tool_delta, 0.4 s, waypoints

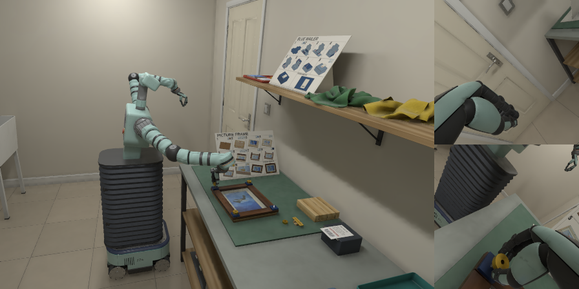R 30 728 1447, -1 100 -1, -35 1 94, 19, tips 12 23 105, 20 55 105, 5 55 104. L -252 479 2336, 1 100 0, -96 1 -27, 0, tips 12 -36 104, 20 -41 105, 6 -43 105. Base. Camera 1635, 2 33 95, 100 -5 0

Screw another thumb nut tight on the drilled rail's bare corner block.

R500500504500500500485t502510497i499494498m500497499 L499501500500501500500t500497499i500501499m500502499 B500501500
